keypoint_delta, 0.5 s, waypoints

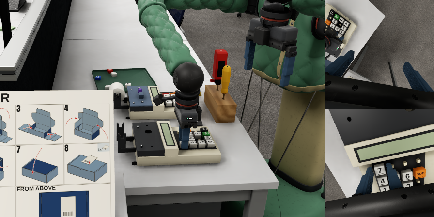R 97 655 1156, 0 100 0, -15 0 99, 30. L 267 358 985, 0 100 0, 55 0 -84, 110. Base. Camera 711, 2 43 90, 100 -5 0

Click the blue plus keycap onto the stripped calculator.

R491455518500499499500500499 L500499501500501499501501499 B500500500
